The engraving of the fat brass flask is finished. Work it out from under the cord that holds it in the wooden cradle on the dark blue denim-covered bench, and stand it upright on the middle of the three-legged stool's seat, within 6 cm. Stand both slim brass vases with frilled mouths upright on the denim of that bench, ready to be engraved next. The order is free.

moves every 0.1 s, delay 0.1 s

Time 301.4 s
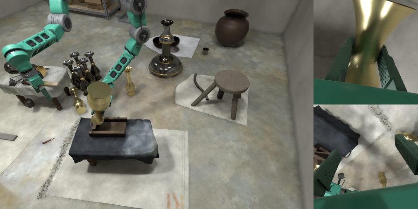C548 R342666421500600500421500562104e355608515 L415682397498500400596529498041e472615497

hold
hold
hold
hold
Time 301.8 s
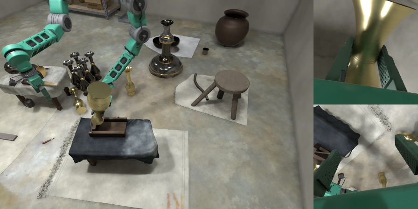C548 R342666421500600500421500562104e355608515 L415682397498500400596529498041e472615497

hold
hold
hold
hold
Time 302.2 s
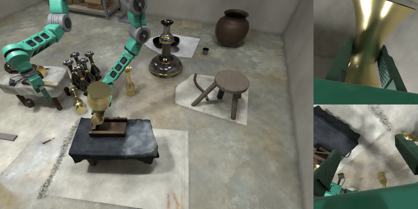C548 R342666421500600500421500562104e355608515 L415682397498500400596529498041e472615497

L504496496500500503500
L508492493500499507500
L514487488499497513500
L518483485499496517500
